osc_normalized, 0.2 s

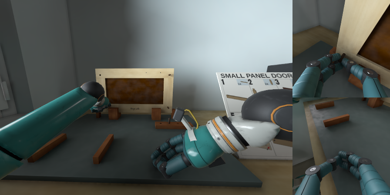R 416 -15 35, 30 70 -65, 92 -38 2, 0, tips 0 -7 144, 12 2 146, -12 2 143. L 705 276 82, 81 33 -48, 45 -88 15, 0, tips 0 9 145, 12 -9 147, -12 -2 144. Base. Head 3 10. Camera 200 5 236, 98 5 -18, 5 -100 0

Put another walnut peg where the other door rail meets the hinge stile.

[0.000, 0.000, 0.000, 0.000, 0.000, 0.000, 1.00, 0.000, 0.000, 0.000, 0.000, 0.000, 0.000, 0.000, 0.000, 0.000, 0.000, 0.000, 0.000, 0.000, 0.000, 0.000, 0.92, 0.000, 0.024, -0.003, 0.000, -0.026, -0.002, 0.000, -0.021, 0.002, 0.000, 0.000, 0.000, 0.000, 0.000]
